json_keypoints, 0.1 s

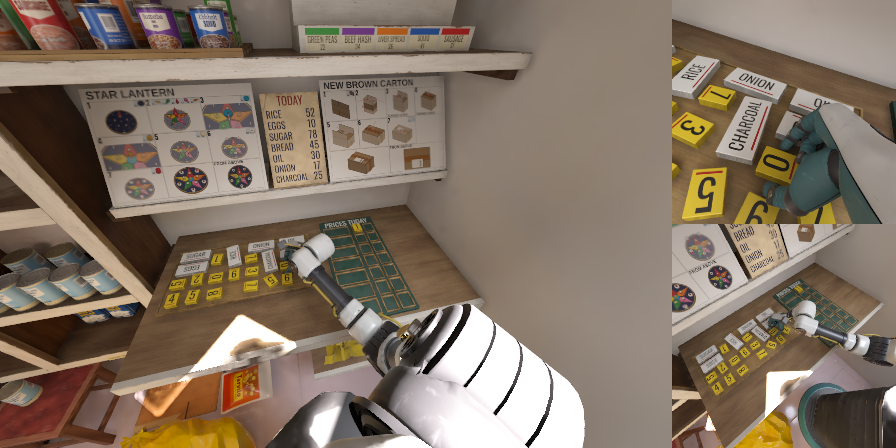R 550 -310 24, 25 40 -88, 87 -48 3, 26, tips 15 18 124, 15 75 125, 6 43 74, -10 40 66, -21 39 59. Base. Head -45 40. Camera 51 -64 660, 54 -54 -65, -71 -71 0
{"arm": {"points": [520.7, -357.6, 129.7, 530.3, -298.8, 23.1, 570.3, -320.9, 24.3], "thumb": [15.2, 18.3, 124.2], "index": [14.8, 74.8, 125.4], "middle": [6.4, 43.3, 74.1], "ring": [-10.0, 39.9, 66.1], "little": [-21.0, 39.3, 59.5]}, "base": [0.0, 0.0, 0.000], "head": [-0.785, 0.699]}

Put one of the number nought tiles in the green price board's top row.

{"arm": {"points": [520.8, -357.6, 129.7, 533.4, -300.5, 23.2, 567.3, -319.3, 24.2], "thumb": [15.2, 23.3, 124.2], "index": [14.8, 69.8, 125.4], "middle": [6.4, 43.3, 74.2], "ring": [-10.1, 39.8, 66.1], "little": [-21.5, 39.5, 59.0]}, "base": [-0.1, 0.0, 0.000]}
